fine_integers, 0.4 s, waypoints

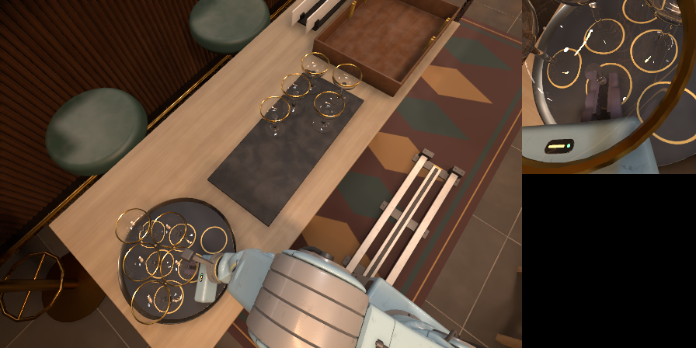R 580 196 32, 70 50 -51, 58 -82 -1, 9. Base. Camera 393 73 731, 28 -25 -93, -76 -65 -5
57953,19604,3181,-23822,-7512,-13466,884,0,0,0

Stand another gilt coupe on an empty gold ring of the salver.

57955,19601,2967,-23818,-7499,-13475,2700,0,0,0
